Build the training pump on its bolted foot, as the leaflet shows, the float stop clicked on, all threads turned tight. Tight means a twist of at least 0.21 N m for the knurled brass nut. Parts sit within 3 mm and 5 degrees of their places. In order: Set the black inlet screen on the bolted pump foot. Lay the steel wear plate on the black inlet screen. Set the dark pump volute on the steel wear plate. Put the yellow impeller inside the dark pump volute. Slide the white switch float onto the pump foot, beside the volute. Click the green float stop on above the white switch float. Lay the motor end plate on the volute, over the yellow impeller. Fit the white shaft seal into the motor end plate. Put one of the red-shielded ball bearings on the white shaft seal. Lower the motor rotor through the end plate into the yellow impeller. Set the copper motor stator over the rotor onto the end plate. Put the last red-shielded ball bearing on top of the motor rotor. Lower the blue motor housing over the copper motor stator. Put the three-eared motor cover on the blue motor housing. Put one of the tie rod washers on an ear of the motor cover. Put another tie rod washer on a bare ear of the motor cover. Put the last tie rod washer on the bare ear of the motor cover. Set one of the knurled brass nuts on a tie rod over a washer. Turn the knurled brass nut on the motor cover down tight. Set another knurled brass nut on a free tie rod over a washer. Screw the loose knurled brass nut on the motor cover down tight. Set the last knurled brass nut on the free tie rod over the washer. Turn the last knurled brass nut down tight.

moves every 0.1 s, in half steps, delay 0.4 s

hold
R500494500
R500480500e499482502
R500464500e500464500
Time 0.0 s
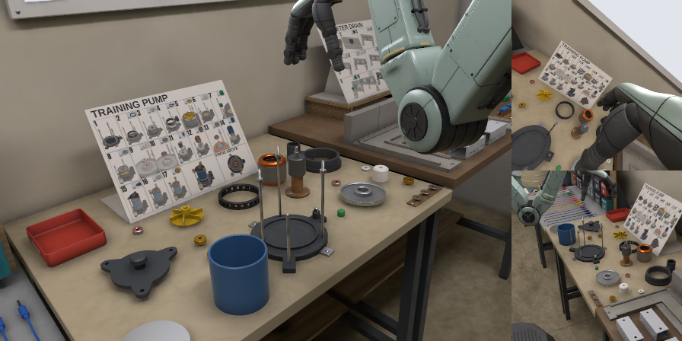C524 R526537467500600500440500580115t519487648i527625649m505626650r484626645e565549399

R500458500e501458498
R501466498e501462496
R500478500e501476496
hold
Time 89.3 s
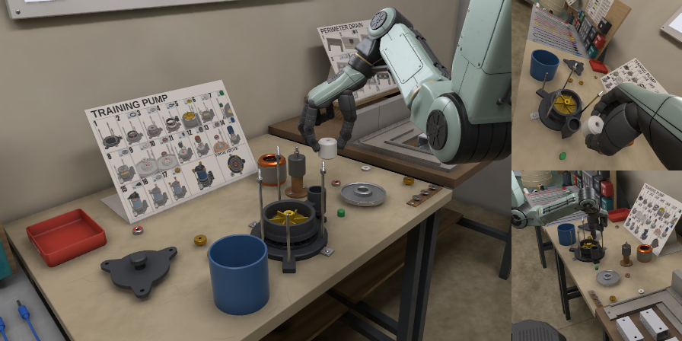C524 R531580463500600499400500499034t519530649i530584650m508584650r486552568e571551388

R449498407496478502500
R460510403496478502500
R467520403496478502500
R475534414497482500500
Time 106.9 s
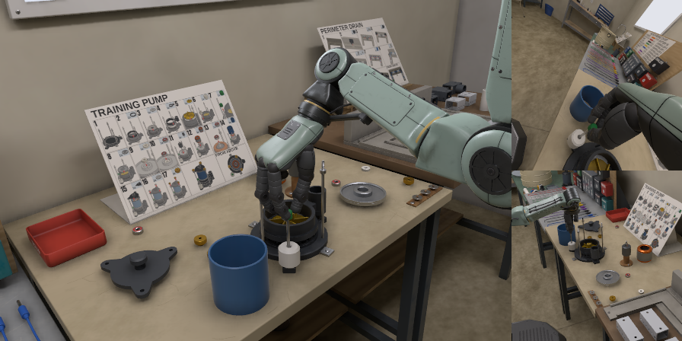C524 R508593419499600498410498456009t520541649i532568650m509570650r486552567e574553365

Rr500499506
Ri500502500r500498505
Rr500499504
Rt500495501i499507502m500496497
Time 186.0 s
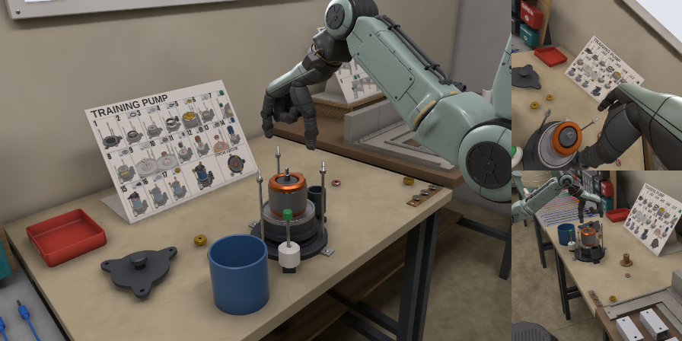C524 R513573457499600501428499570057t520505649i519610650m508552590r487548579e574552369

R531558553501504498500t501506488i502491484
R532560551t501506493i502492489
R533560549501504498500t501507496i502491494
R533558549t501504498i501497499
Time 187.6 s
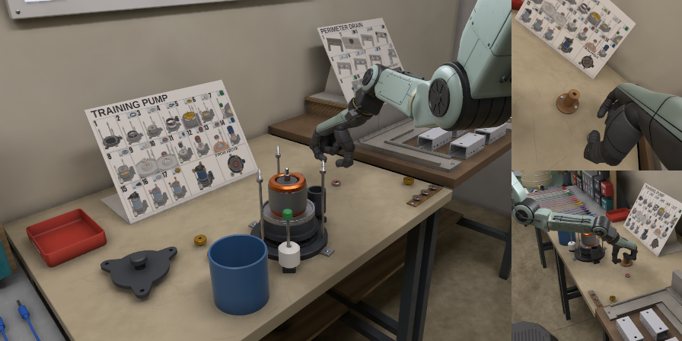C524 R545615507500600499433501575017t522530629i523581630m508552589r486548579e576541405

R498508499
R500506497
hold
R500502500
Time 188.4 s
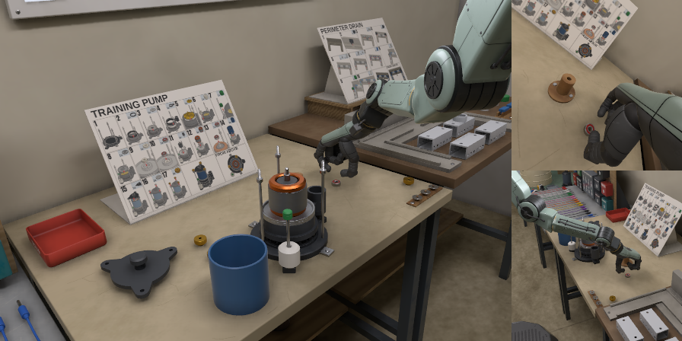C524 R548622511500600500434500575019t522530629i523583630m508552589r487548580e577538410

R501528498
R500522500
R500518500
R498514499
R500506500
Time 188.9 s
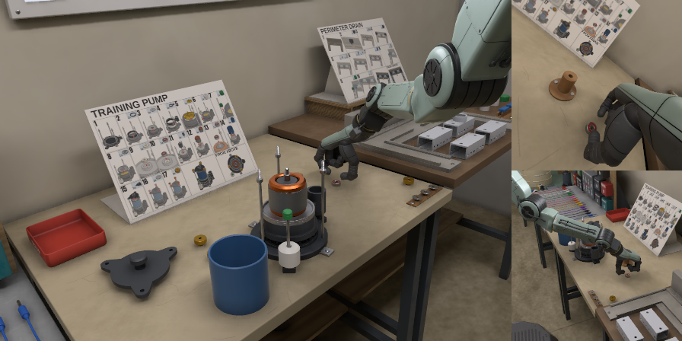C524 R548626510500600500434500575019t522530629i523583630m508552589r487548580e577536412

hold
hold
Rt500503500i500497500
Rt500505500i500495500
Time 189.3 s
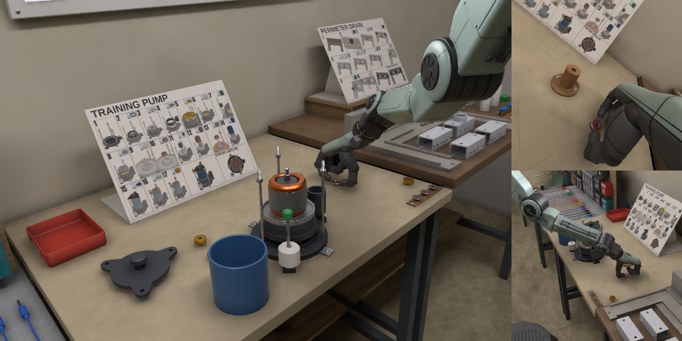C524 R548630510500600500434500575019t522530629i523583630m508552589r487548580e577535414

Ri500495500
Ri501495500
Ri501495500
Rt500501500i501495500
Rt500503500i500495500
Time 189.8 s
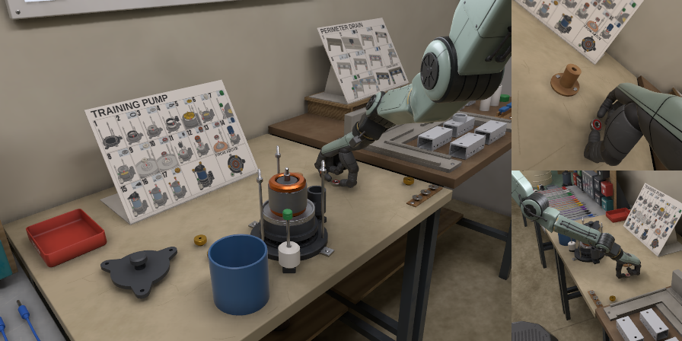C524 R548630510500600500434500575014t522533629i523580630m508552589r487548580e577535414

Rt500501499i500499499
Rt500502498i500497498m500500498r500500498
Rt500504498i500496498m500500497r500500497
Rm500500497r500500497
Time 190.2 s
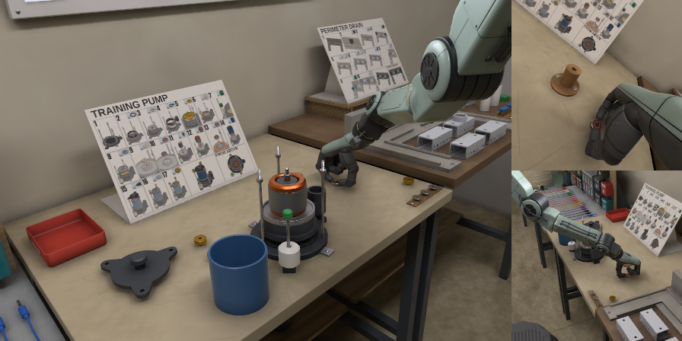C524 R548630511500600500434500575009t522535629i524574631m508552589r487548580e577535414

Rt500504499i501495499m500500497r500501497
R500496500t500505498i501494498m500500497r500501497
R500490500m500500497r500501497
R499482502t500507498i501493497m500500497r500500497
R500478500
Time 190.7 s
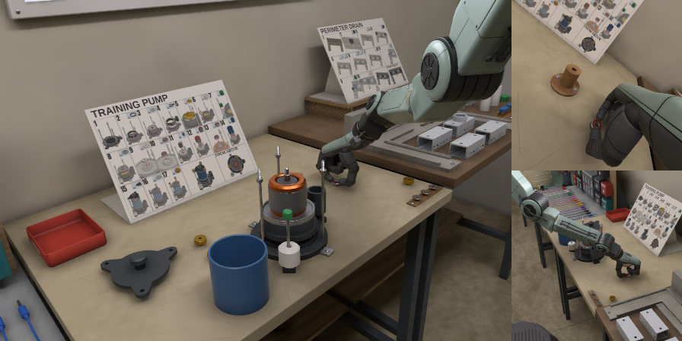C524 R548630510500600500434500575008t522536629i524574631m508552586r487549576e577535414

R498476499499500502500t501508496i502492496m500501497r500501498
R500478500
R500484500t501510496i501491496m500501498r500501498
R500492500t501510496i501490496m500500498
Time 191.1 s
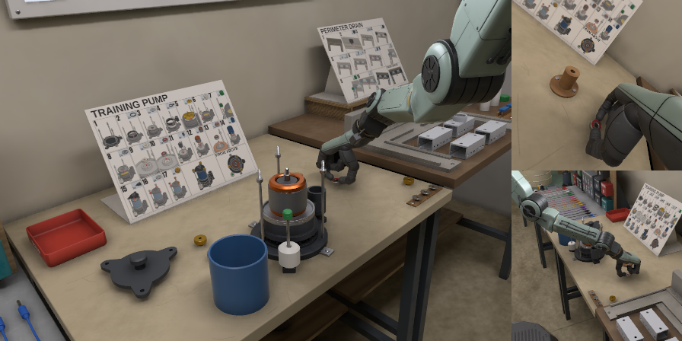C524 R548627511500600500434500575008t522535629i524574631m508552582r487550573e577537412

R500498500t501511495i502489495m500500498r500500498
hold
Rm500501498r500501498
R496490495
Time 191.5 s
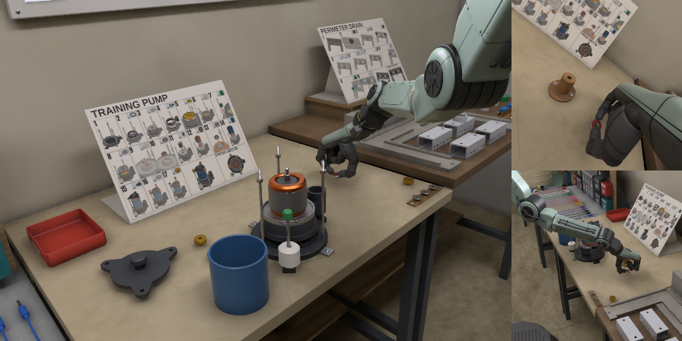C524 R548623510500600500434500575009t522536629i524574631m508553579r487551570e577537410

R491474486500502500500
R483462470500504500500
R473456453499508502500
R466456442497510500500
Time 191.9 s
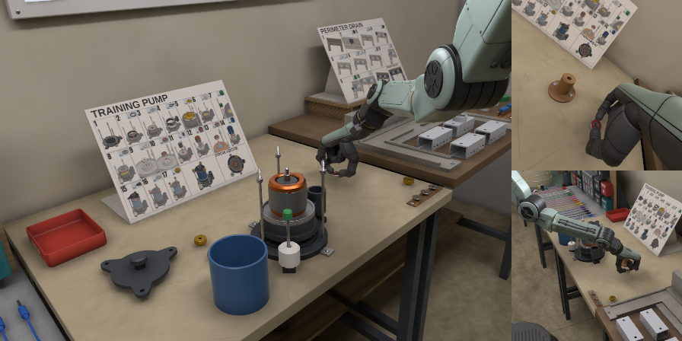C524 R548623510500600499434500575009t522536629i525574631m508554577r487551568e577538409

R462454434497510500500
R458452429497510500500
R454450424496512502500
R453448423496512502500
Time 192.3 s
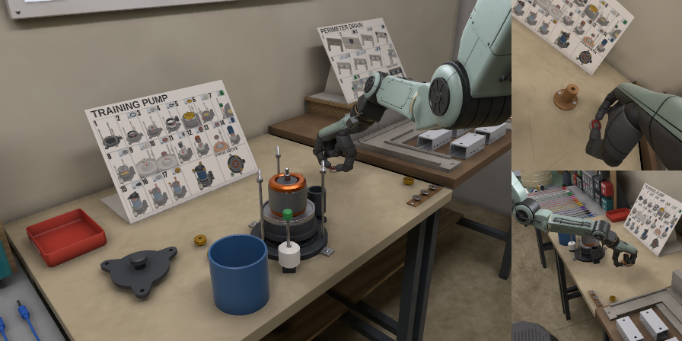C524 R543614503499600499438500578009t522536629i525574631m508554576r487552568e576545396

R451446421496512502500
R451444421496512502500
R453446423496512502500
R453446423496512502500
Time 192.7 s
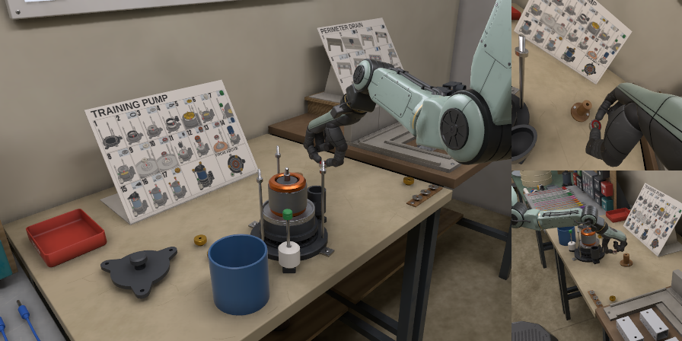C524 R533603487498600498445500583009t522536629i525574631m508554576r487552568e575550380

R456444422496512502500
R456440425496512502500
R458444429496510502500
R462452434496508502500
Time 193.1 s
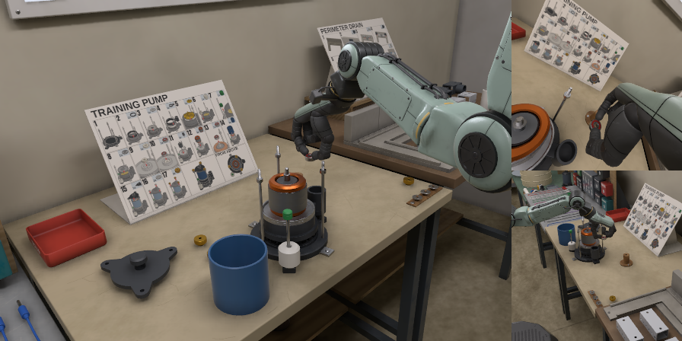C524 R523591469497600497453501588009t522536629i525574631m508554576r487552568e575553368

R471472449497506500500
R479494467497504500500
R490518483
R496534492
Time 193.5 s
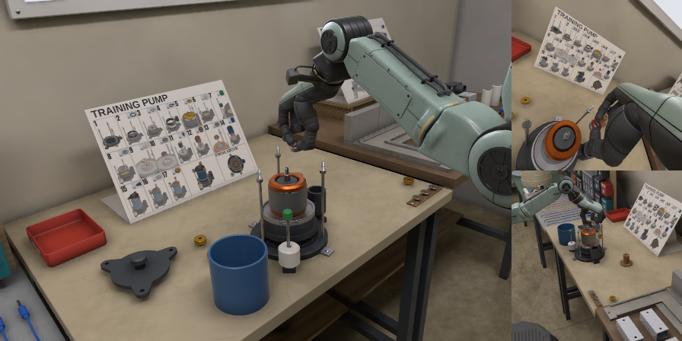C524 R514578453495600497461501592009t522536629i525574631m508554576r487552568e576553362

R500536497
R500526500
R500518500
R500510500
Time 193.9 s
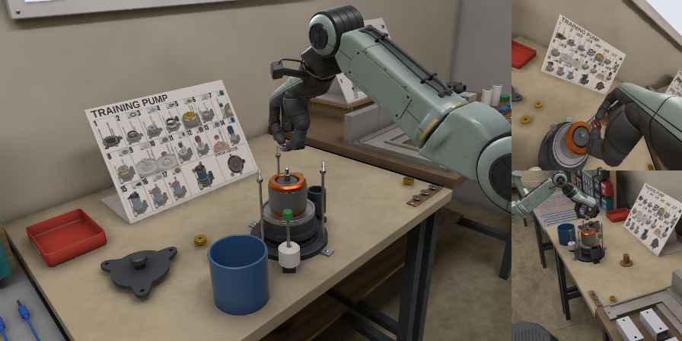C524 R510578447494600496464502593009t522536629i525574631m508554576r487552568e578553359

R500506500
hold
R500502500
R500500500500502500500
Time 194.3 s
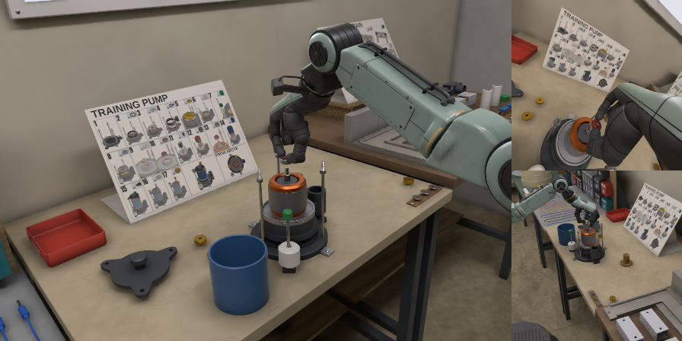C524 R510584446494600495463502593009t522536629i525574631m508554576r487552568e579553358

R500500500
hold
hold
R500506500502498501500
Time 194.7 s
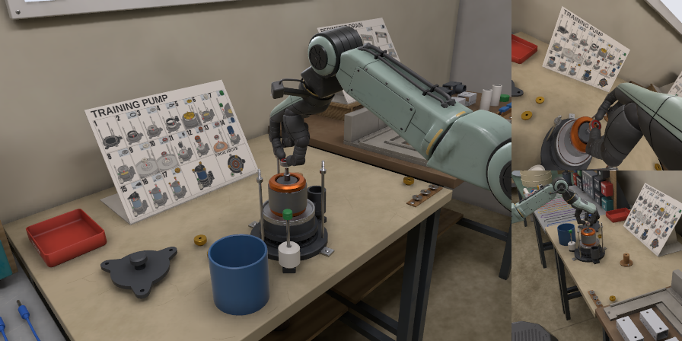C524 R510585447494600495463502593009t522536629i525574631m508554576r487552568e579553358

R502512501
R502514501
R500512500
R500512500
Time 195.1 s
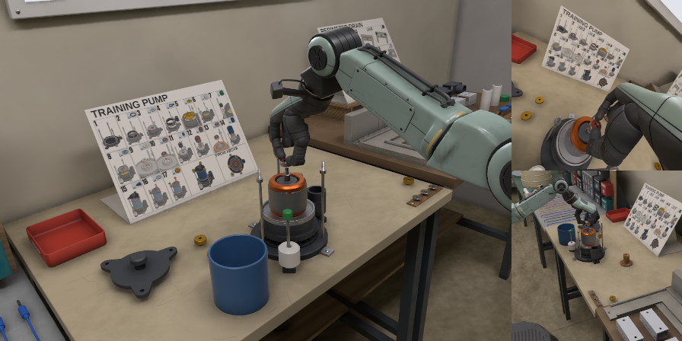C524 R510585447494600496464502593009t522536629i525574631m508554576r487552568e579553358

R500512500
R500512500
R500510500
Rt502511495i501489494
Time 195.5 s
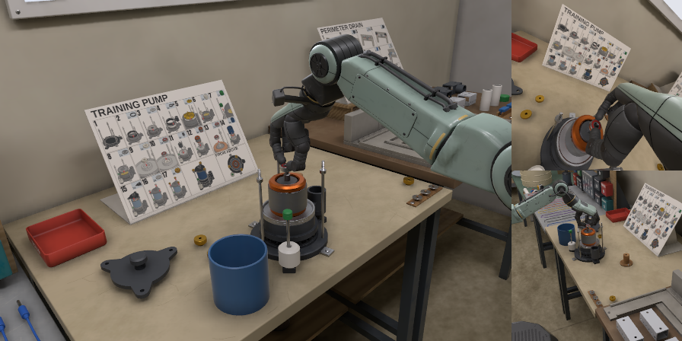C524 R510588447494600496463502593009t522536629i525574631m508554576r487552568e580553357

hold
hold
hold
Rt501509497i502492496
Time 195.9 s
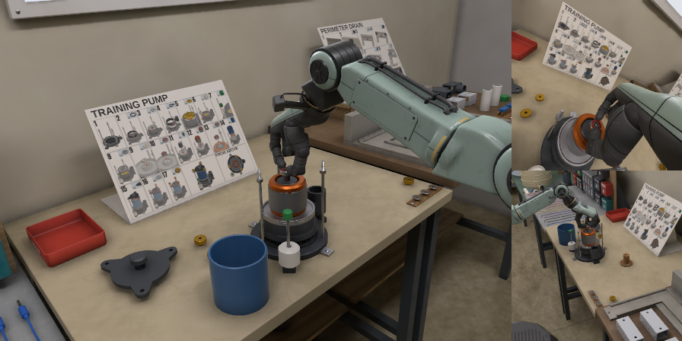C524 R510590447494600496463501593009t522536629i524574631m508554576r487552568e580553356

Rt500503499i500497499
Rt500499500i500501500
hold
Rt500499500
Rt500498500i500502500
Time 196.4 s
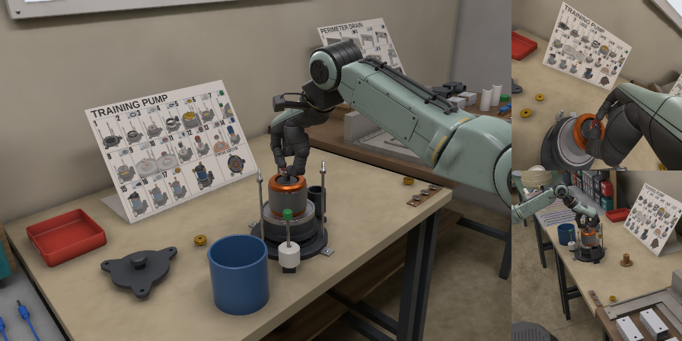C524 R510590447494600496463501593009t523535629i524573631m508554576r487552568e580553356

Rt500496501i499504500
Rt500493501i499509500m500499504r500499503
R500500500t499497500i499506500m500499507r500499506
Rm500500507r500499506
R500498500t500502499m500500507r500499506
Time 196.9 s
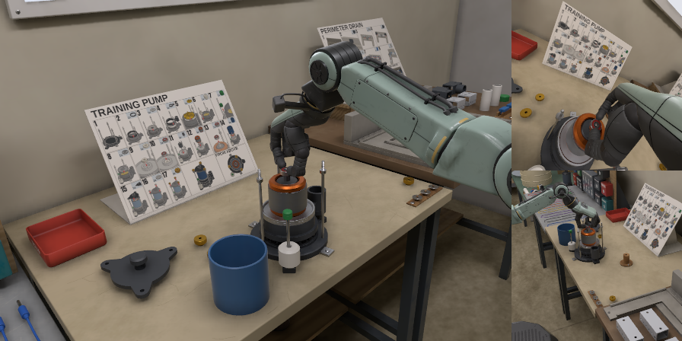C524 R510590447494600496463502593013t523533629i523576631m508554576r487552568e580553356

R500488500i500500499m500499506r500498505
R500472500t500501499r500498505
R500456500m500500502r500499503
R498448499m500500501
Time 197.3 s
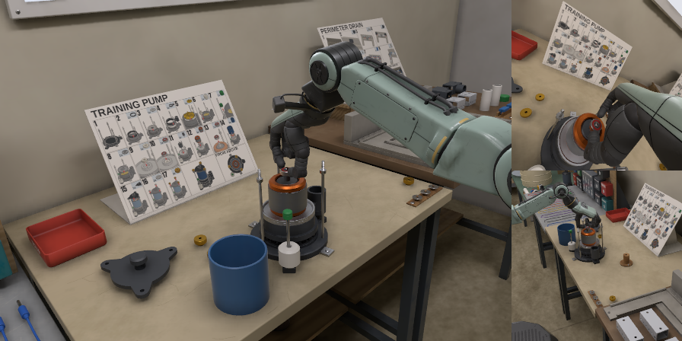C524 R510590447494600496463501593019t522530629i523582631m508553585r487550575e580553356

R495452494
R494462488
R490476483
R488488483
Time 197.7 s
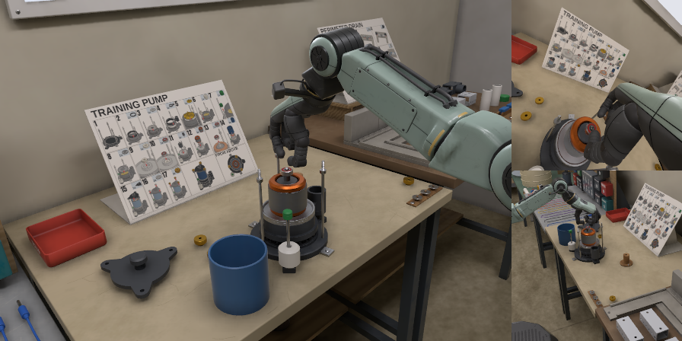C524 R510581447493600496463501593018t522531628i523582630m508553589r487548579e578553358

R491496488
hold
hold
hold
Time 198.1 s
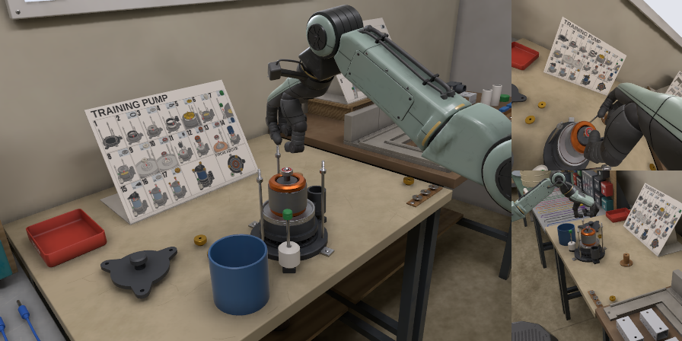C524 R508576443494600496463501593018t522531628i523582630m508552589r487548579e578553359

Rt500499502i500501503m500500502
Rt500493510i500510512m499501514
Rt501479519i501526519m498512537
Rt501466517i505535515m499546554
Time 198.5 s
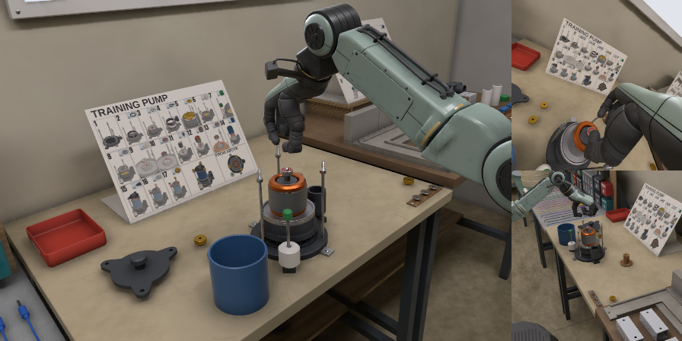C524 R508576443494600496463501593018t522531628i523582630m508552589r487548579e578553359

Rt498466508i507525506m501562543
Rt497479500i506511500m502551519
Rt497491498i504506498m502530502
Ri502504499m501515499
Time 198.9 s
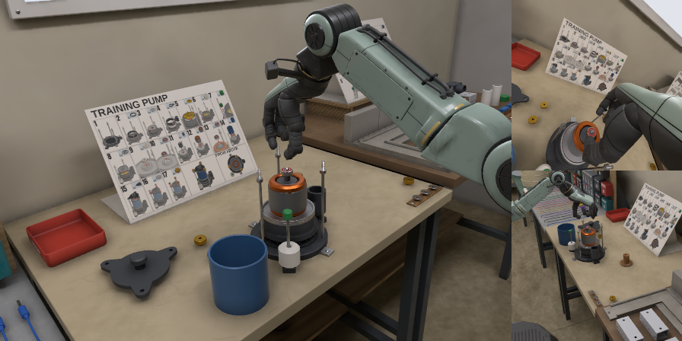C524 R508576443494600496463501593061t523509648i524611650m506567631r487548579e578553359

Ri501503499m500508500
hold
hold
hold
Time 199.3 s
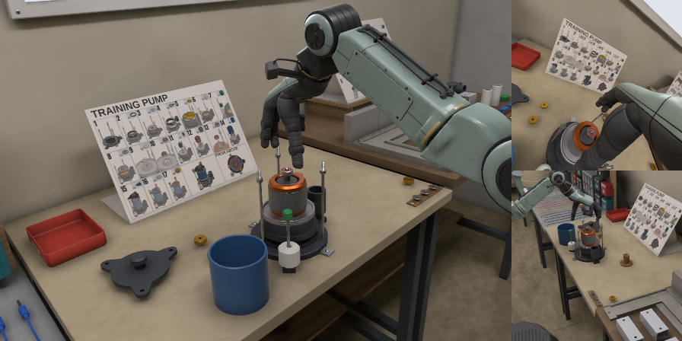C524 R508575443494600496463501593115t520488647i531624649m508623650r487548579e578553359

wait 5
R491496486501500498500
R479494467
R464500448501500498500
R453508433501498498500
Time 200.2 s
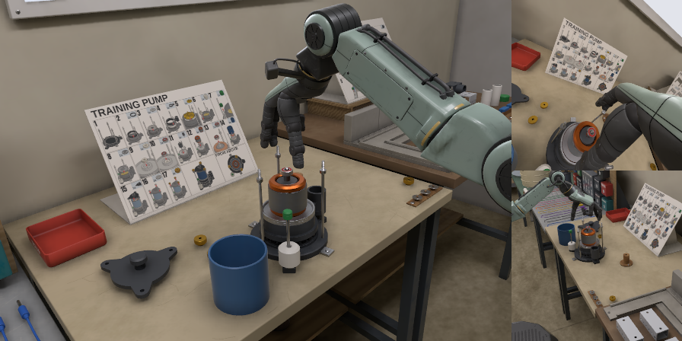C524 R508576443494600496463501593115t520487647i531623650m508626650r487548579e578553359

R448518426502498497500
R448524426
R452530424500500497500
R460534420501500496500
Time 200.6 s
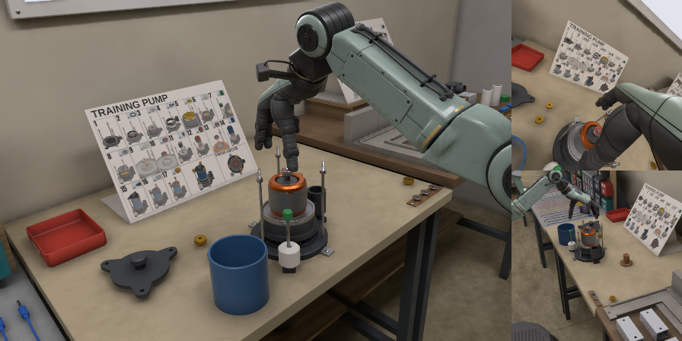C524 R502575434495600497463501593115t520487647i531623650m508626650r487548579e579553357

R465534419
R470538420500500497500
R478544436
R487548458
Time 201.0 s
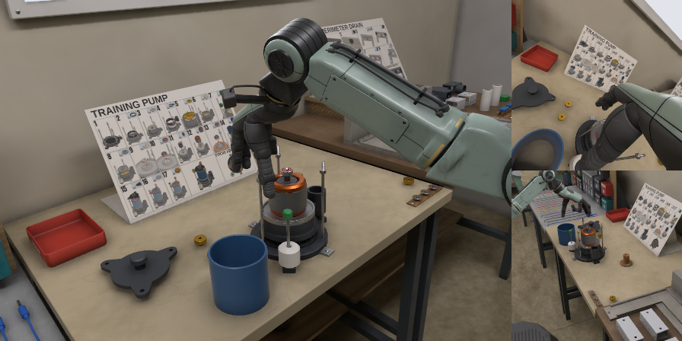C524 R491581418498600499463500593115t520487647i531623650m508626650r487548579e580553356

R493540480
R498526493
R500514500
R500506500500500500500
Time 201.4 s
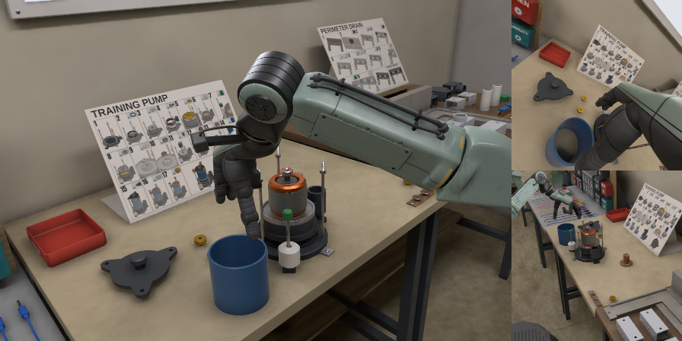C524 R485590402500600500463500593115t520487647i531623650m508626650r487548579e582553355

R500504500
hold
hold
hold
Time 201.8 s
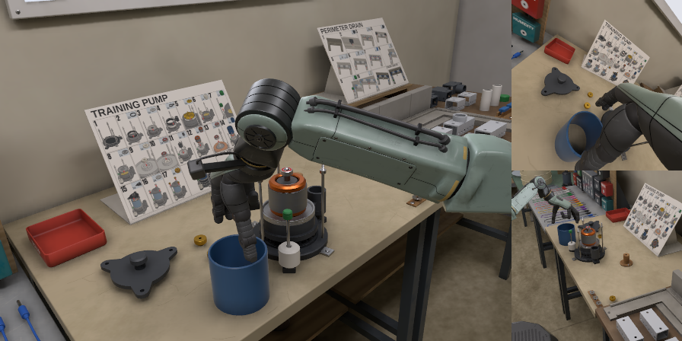C524 R484595401500600500463500593115t520487647i531623650m508626650r487548579e582553355

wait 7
R502516501
R500532503
R502536501
R500532500
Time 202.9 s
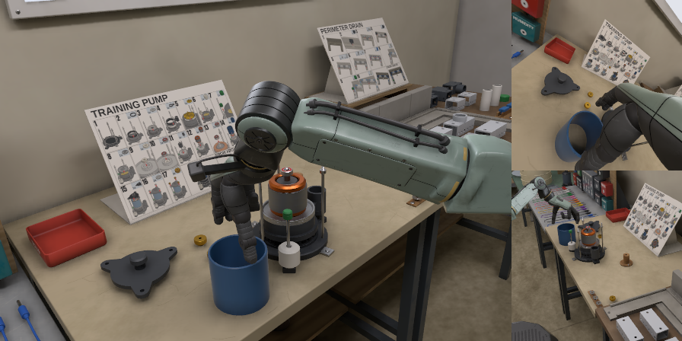C524 R484596401500600500463500593115t520487647i531623650m508626650r487548579e582553355

R500526500
R500518500
hold
hold
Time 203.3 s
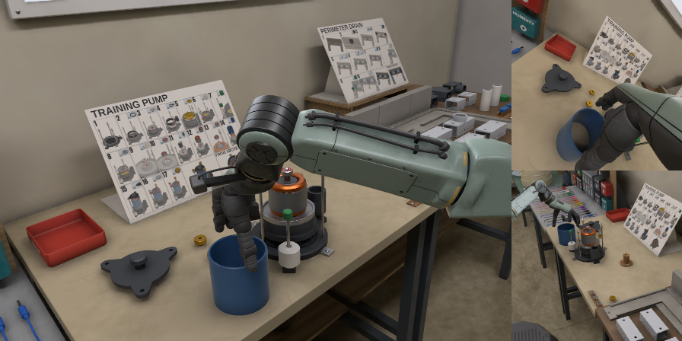C524 R485602401500600500463500593115t520487647i531623650m508626650r487548579e583553355

Rt500507501i500499500m500498500
Rt500510501i500496500m500495500
Rt500509501i500497500
Rt500507501i500505499m500495500
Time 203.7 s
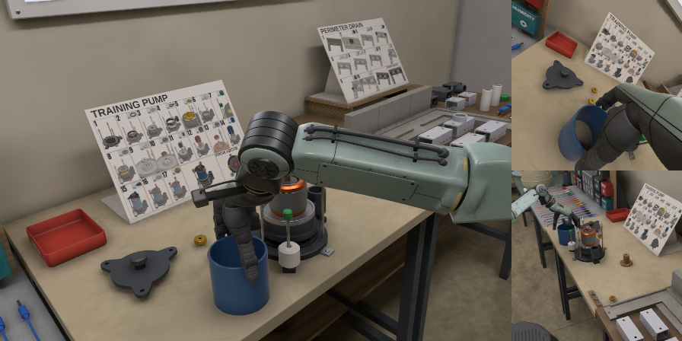C524 R484605401500600500463500593115t520487647i531623650m508626650r487548579e583553355

Rt500501501m500495500
Rm500495500
Rm500495500
Rt500499500m500495500
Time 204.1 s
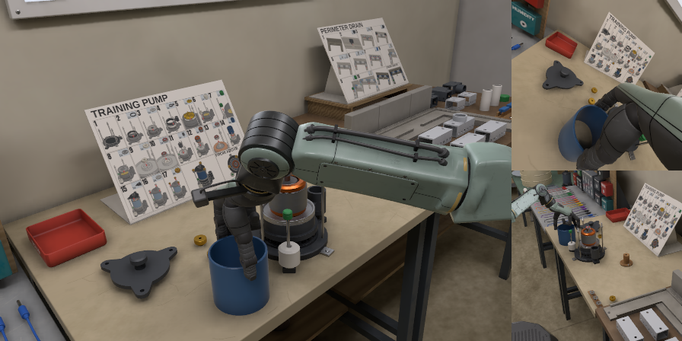C524 R484605401500600500463500593105t520495648i530618651m508621650r487548579e583553355

Rm501500500
Rt500509501i500498501m500497500r500500499
Rt500520502i500493502m500491500r500500496
Rt500527502i500489503m500487500
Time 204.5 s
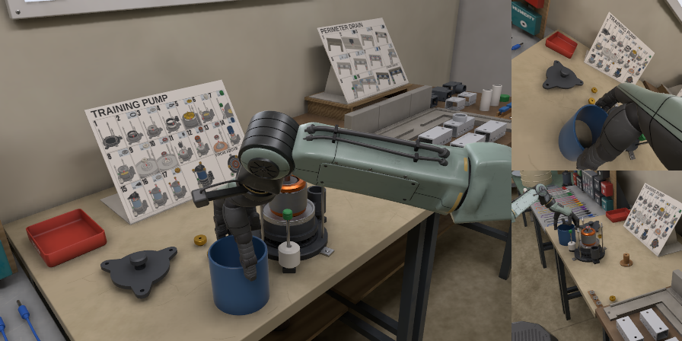C524 R485605401500600500463500593104t520495649i530621651m508616650r487548579e583553355

Rm500486499r500500496
Rt500524501i499490502m500485499r500500497
R500498500r500500497
R500492500r500501497
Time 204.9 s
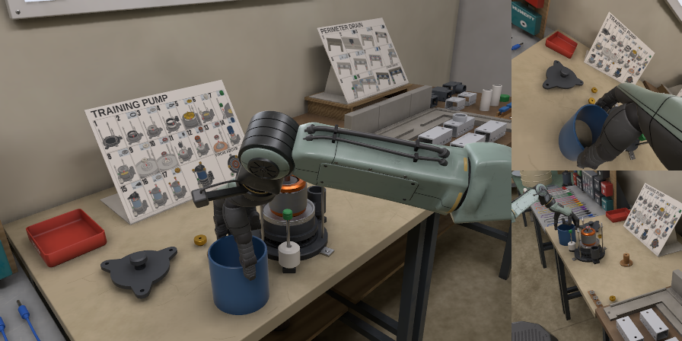C524 R485605401500600500463500593098t520499650i531618651m508615650r487548576e583553355

R500484500r500501497
R500478500
R500474500r500501497
R500472500
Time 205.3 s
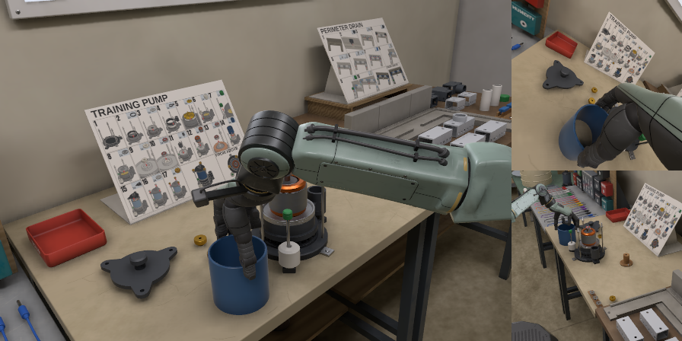C524 R485605401500600500463500593098t520499650i530617652m508615650r487549572e583553355

R500476500
R500486500r500502499
R500494500
hold
